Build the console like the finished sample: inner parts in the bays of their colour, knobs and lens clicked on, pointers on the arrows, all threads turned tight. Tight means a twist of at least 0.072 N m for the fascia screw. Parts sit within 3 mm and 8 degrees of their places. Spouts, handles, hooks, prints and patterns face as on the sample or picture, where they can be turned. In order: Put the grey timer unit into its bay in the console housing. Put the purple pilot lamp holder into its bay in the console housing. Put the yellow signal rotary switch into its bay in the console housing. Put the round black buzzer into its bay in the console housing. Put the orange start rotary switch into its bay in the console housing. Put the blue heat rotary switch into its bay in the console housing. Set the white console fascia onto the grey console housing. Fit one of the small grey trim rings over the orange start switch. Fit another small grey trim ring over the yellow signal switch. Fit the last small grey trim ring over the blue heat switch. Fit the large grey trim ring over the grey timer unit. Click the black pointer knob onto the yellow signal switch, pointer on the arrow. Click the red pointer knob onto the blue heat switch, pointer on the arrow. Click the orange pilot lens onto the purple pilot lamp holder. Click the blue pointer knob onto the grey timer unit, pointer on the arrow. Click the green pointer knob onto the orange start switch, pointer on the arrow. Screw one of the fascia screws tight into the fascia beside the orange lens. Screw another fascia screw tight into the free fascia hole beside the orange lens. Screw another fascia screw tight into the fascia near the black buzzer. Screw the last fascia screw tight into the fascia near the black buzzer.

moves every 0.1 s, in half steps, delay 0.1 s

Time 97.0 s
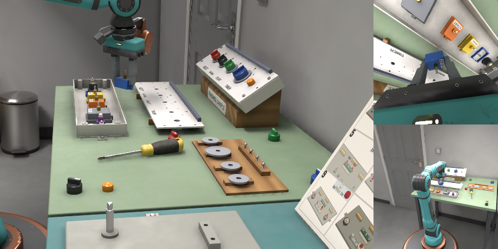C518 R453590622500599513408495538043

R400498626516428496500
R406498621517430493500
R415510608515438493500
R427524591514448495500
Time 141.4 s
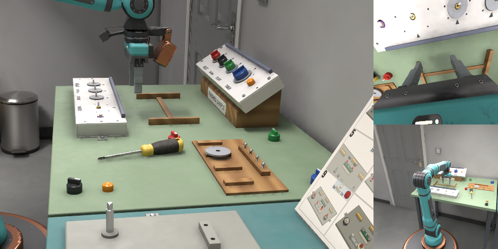C518 R470591598499600501475499597070

R591500375
R592500375498502500500
R592500375
R591500375499502498500
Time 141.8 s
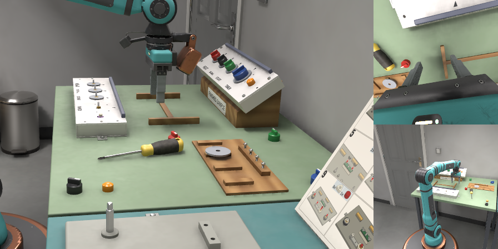C518 R486592576499600501476499597070

R591498374499502498500
R591498374498504500500
R592498376
R590500379498502500500
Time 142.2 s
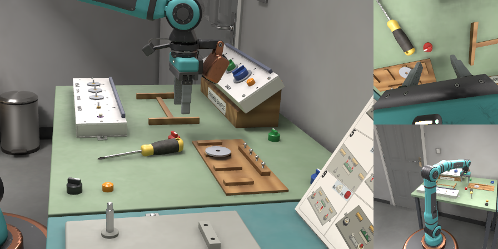C518 R502591554500600501477499597070

R581506389
R569514405
R551528429498502500500
R535538453
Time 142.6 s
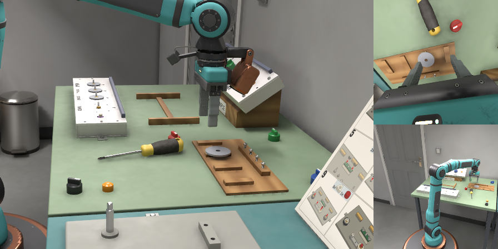C518 R516593536500600501478499598070

R518538475
R508528490
R502516498
hold
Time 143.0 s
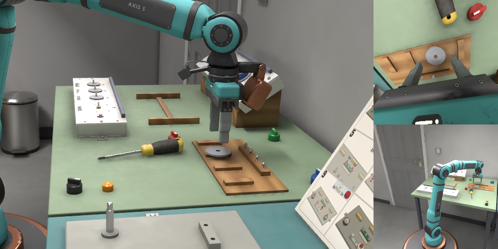C518 R520599531500600500479500598070

hold
R498496502
hold
hold
hold
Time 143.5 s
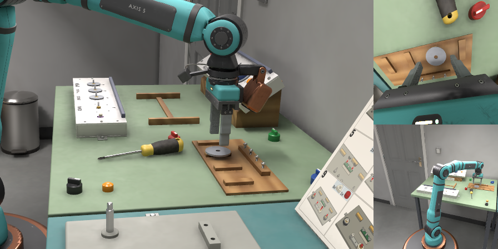C518 R520600531500600500479500598070

R498508502
R498518502
R498530502
R500536502
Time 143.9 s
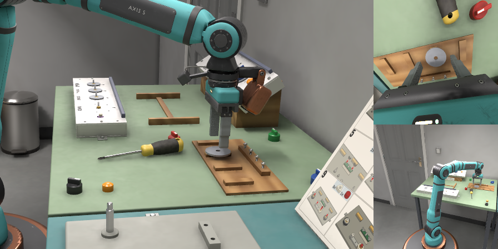C518 R520603531500600500479500598070

R498532502
R500524502
hold
hold
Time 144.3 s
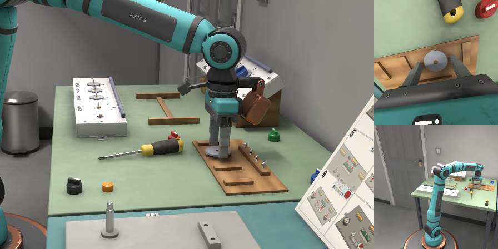C518 R520607531500600500479500598070

hold
R498498500500500500460
R498498500500500500460
R498498500500500500460
R498498502500500500490
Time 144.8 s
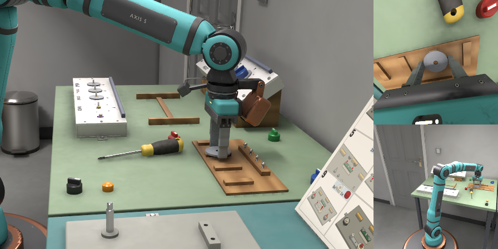C518 R520608531500600500479500598057

R498498502500500500490
R498498502500500500490
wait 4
R498486502
R492472507
R471456522
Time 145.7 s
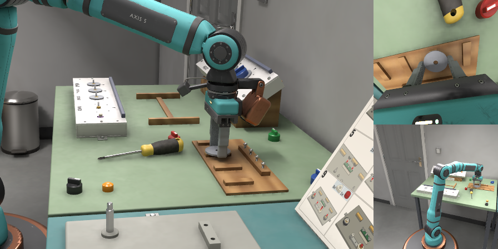C518 R520606531500600500479500598057

R444450543500502498500
R412450567500504498500
R390456585500506500500
R377460593500508500500
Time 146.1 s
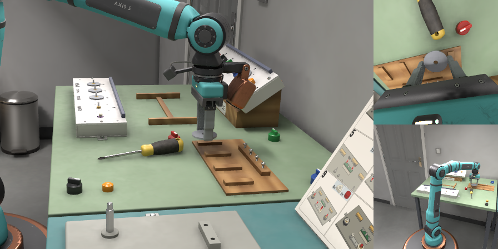C518 R507598541501600500481500598057

R373462597500508500500
R372464596500508500500
R372468598
R371472597502504502500
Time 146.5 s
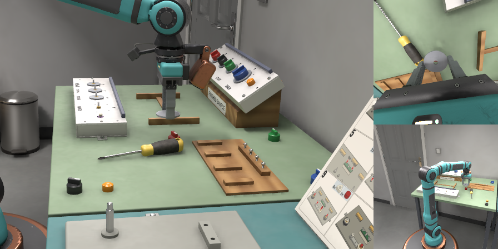C518 R485592558501600499485501599057

R370476598502504502500
R370482598
R371486597
R381492591502502500500
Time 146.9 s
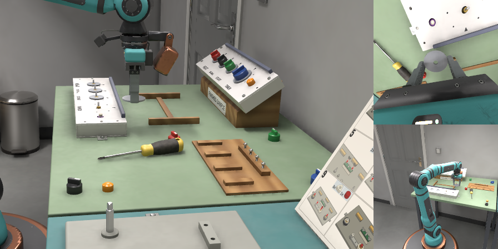C518 R465589573500600499487501599057

R392498580
R410506567
R431512552
R455516535
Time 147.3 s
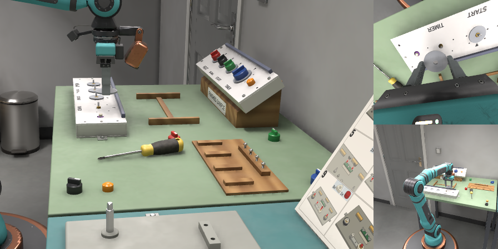C518 R446590587501600500488501599057

R475518519
R489512509
hold
hold
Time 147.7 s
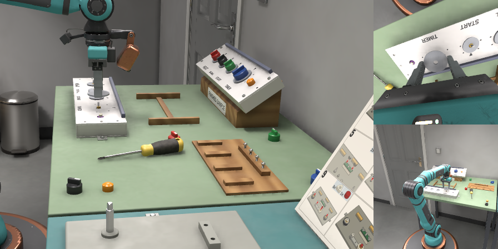C518 R442593590500600500488500599057

hold
R500508500
R500520500
R498530498
R498530498
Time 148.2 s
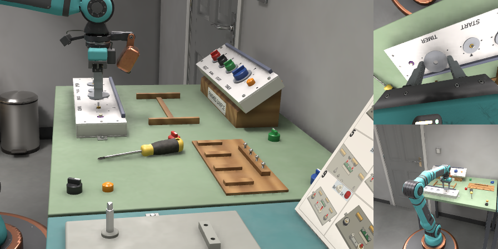C518 R443595590500600500488500599057

R498528500
R498524500
R498520500
R500516500
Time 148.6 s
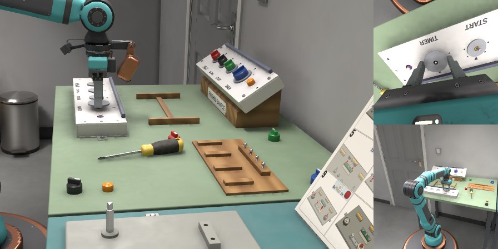C518 R443600590500600500488500599057

hold
hold
hold
R498498500500500500510
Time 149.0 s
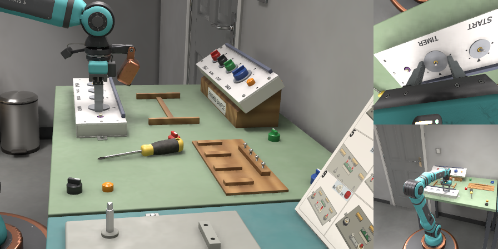C518 R443602590500600500488500599057

hold
hold
hold
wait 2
R498486502
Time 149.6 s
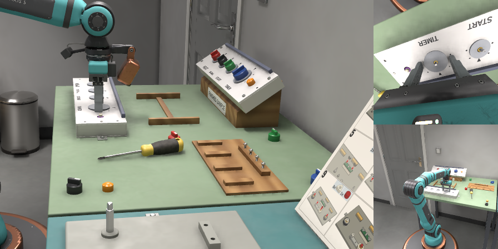C518 R443602590500600500488500599067

R498472498
R498454484500502500500
R499444462500504500500
R501450426500508500500
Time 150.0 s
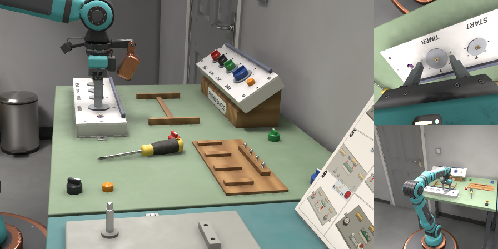C518 R443597588500600500488500599067

R504466392498512500500
R506484368498514500500
R506494356498516500460
R505498352498516500460
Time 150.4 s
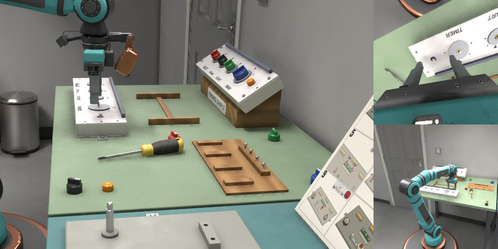C518 R444591567500600500496500600067

R506500348498516500460
R506500346498516500500
R506500344498516500500
R504500344498516500500
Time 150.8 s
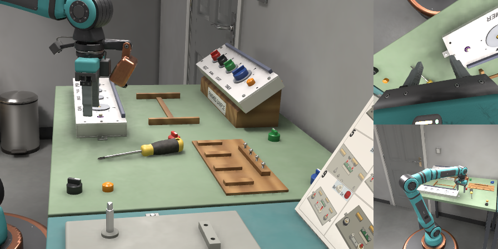C518 R445591540500600501506499600058

R504500345498518500465
R505500345498518500500
R507498344496518500500
R506500346496516501500
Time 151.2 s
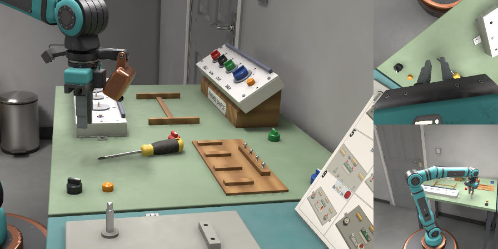C518 R446591517501600501516499599023

R505502351498516502500
R504506363498514500500
R504512378498512500500
R502524409498510500500
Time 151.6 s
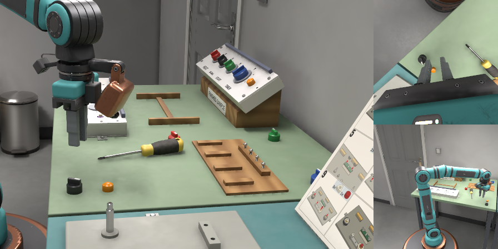C518 R447592491500600501525499597023

R502536437
R501536466498504501500
R500530485
hold
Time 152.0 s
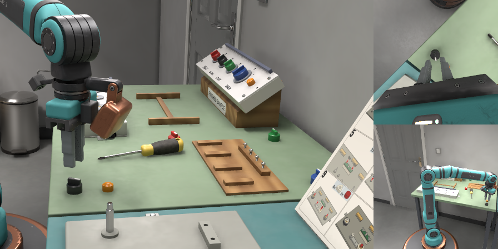C518 R448598480500600501529499596023

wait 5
R499498502
R499498504
hold
hold
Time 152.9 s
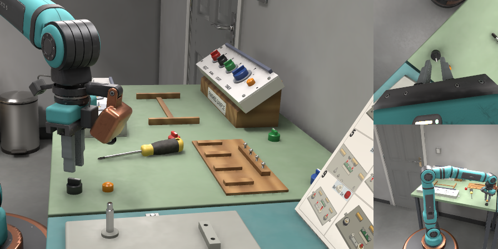C518 R448599480500600500529500596023

hold
R498508501
R498518501500498500500
R498530501
R499536502500496500500
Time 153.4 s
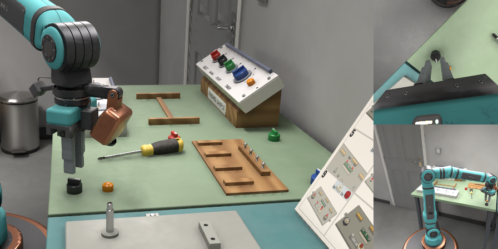C518 R448601480500600500528500596023

R499532502
R499522502
R499510502
hold
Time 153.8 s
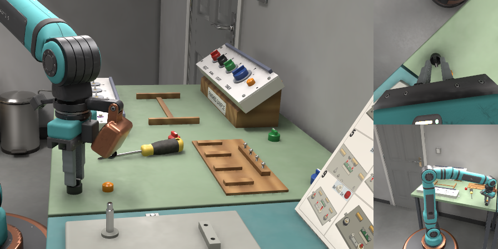C518 R448607480500600500527500596023

hold
R499498502500500500477
hold
hold
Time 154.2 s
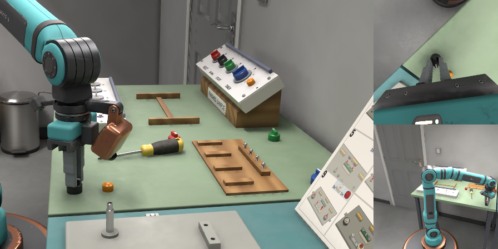C518 R448607480500600500527500596007

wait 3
R497486505
R497474511
R495462541499494498500
R492460575499488498500
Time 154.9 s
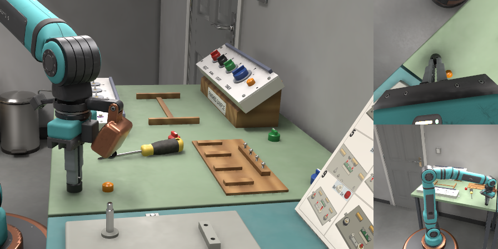C518 R448605481500600500527500596007

R488462615500482500500
R485464640500480500500
R484470655500478500500
R484472659500476500500
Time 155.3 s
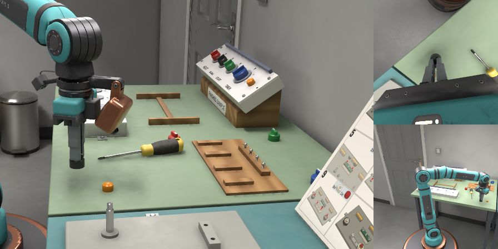C518 R446599501500600499516501599007

R483472660502476500500
R484472661502476500500
R482472660502476500500
R482474661502476500500
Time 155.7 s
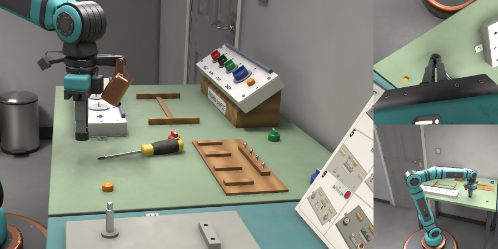C518 R444594528500600499502501600007

R484474658502476500500
R484476654504478500500
R485480649504482500500
R484482645504486498500
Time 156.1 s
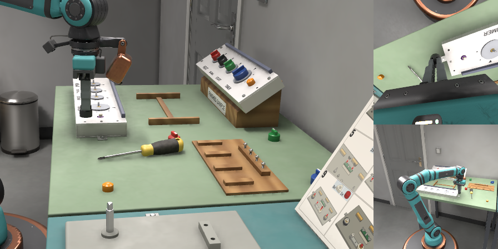C518 R441590556500600499488501599007

R485486641502488498500
R487488638502490500500
R486490636502492500500
R489492634
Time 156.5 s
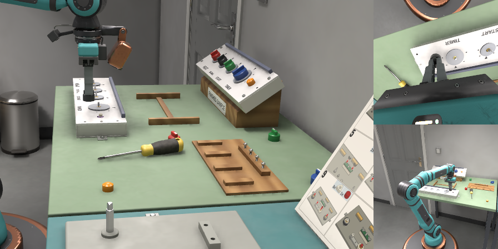C518 R438588580500600499481501598007

R487494634
R488496636502498500500
R487498638
R487500638
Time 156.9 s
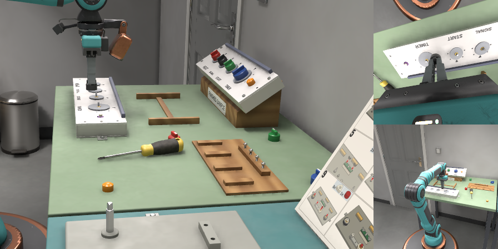C518 R436587604500600499479501598007

R487500632
R488504618
R490510598
R494516572
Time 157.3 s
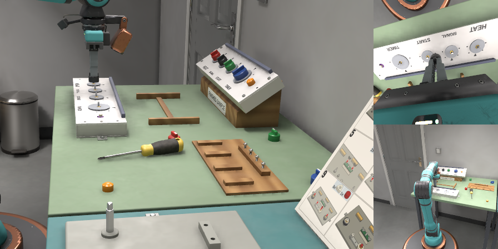C518 R434587623500600499478501598007

R496518544
R497514522
R498508508
hold
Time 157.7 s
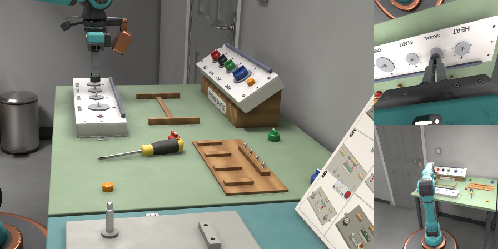C518 R433591633500600499478501598007

hold
R498498500
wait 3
R498498498
hold
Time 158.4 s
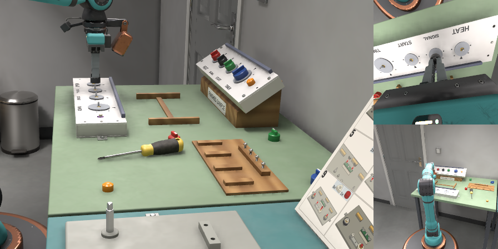C518 R434591633500600500478500598007

hold
hold
R496506501
R496514501
R496522501
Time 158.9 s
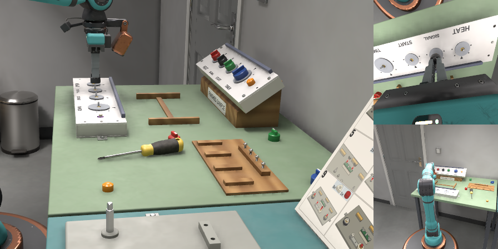C518 R434591633500600500478500598007

R498522500
R498520500
R498516500
R498510500
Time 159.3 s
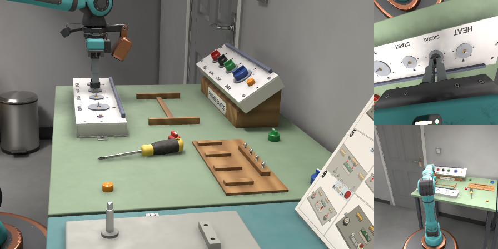C518 R433596633500600500478500598007

hold
hold
R498510500
R498518500
R498524500
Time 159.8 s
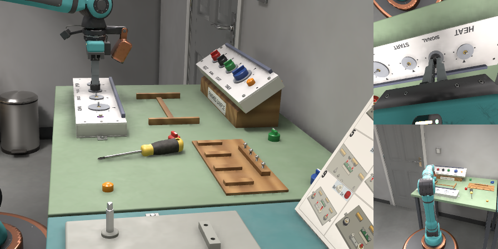C518 R433596633500600500478500598007

R498528500500500500500
R498528500
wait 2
R498520500
R498512500
R498504500
R498500500
R498498500
R498498500500500500510
hold
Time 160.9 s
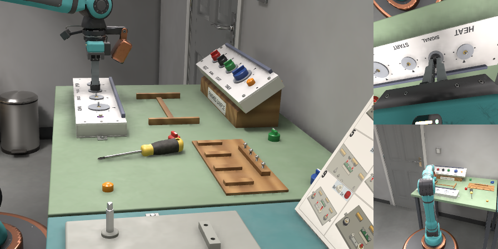C518 R433597633500600500478500598011

hold
hold
R498486500
R498472498
R507462487500506500500
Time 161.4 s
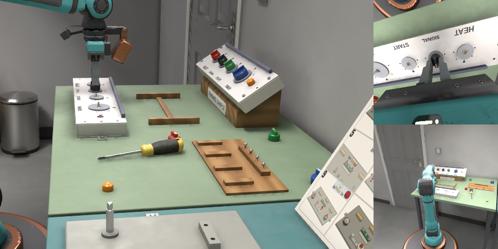C518 R433596633500600500478500598017

R519462471500514500500
R543474444500528500500
R562488418500542500500
R580500394500552500500
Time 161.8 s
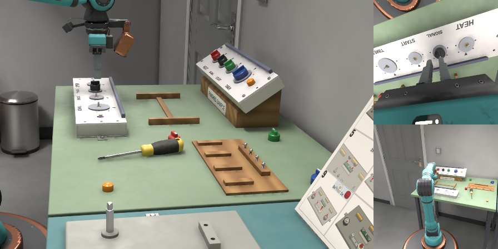C518 R437590629500600500486500599017

R589506382498558500506
R593508375498562498500
R594508372498562498500
R593508372498562498500
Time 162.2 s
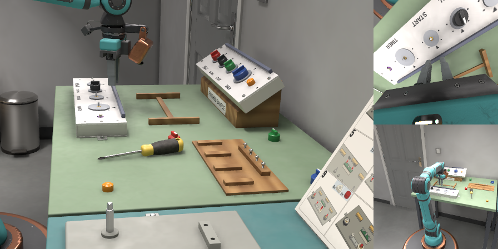C518 R452591610499600501519499598023

R593508372498562499500
R595510371497562499500
R596510372497562499500
R594510373497562499500
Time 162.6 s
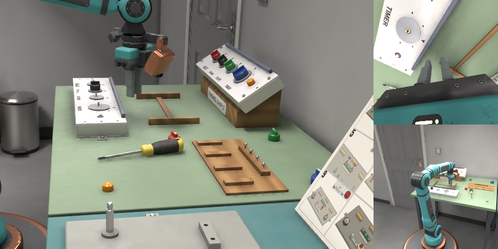C518 R470593585500600501558499582023

R590508378497560500500
R582508389497556500500
R573510402497548500500
R558514421498540499500
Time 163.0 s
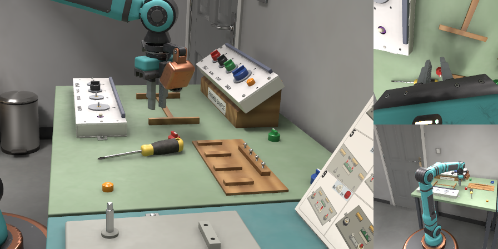C518 R486595564499600501583500556023

R546518439498530499500
R528520461498520499500
R515518478
R505510494498504499500
